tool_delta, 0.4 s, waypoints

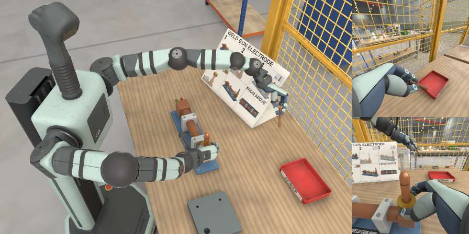R 100 931 715, -4 65 76, 100 0 5, 36, tips 11 16 104, 20 64 105, 5 65 105, -9 34 51. L 384 837 805, 1 71 -71, -100 -1 -3, 0, tips 12 -33 105, 21 -46 106, 5 -41 105, -8 -35 52. Base. Camera 1909, -1 73 68, 100 2 0

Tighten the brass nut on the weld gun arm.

R498501500472500525486t507529490i498483496m500482494r500501497 L501500500500500500500t502495498i499505498m500501500r500500500 B500500500
